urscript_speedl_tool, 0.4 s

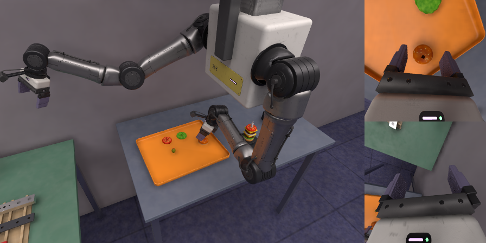R -582 457 695, -44 89 -11, -79 -33 51, 94. L 108 780 837, -37 91 16, 39 0 92, 73. Base. Camera 846, 0 64 77, 100 0 0

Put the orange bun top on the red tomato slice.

speedl(in_tool([0.000, 0.000, 0.000, 0.00, 0.00, 0.00]), a=5) # right
rq_move(0) # right
speedl(in_tool([-0.001, 0.000, 0.005, 0.00, 0.00, 0.00]), a=5) # left
rq_move(56) # left
set_base([0.000, 0.000, 0.000])
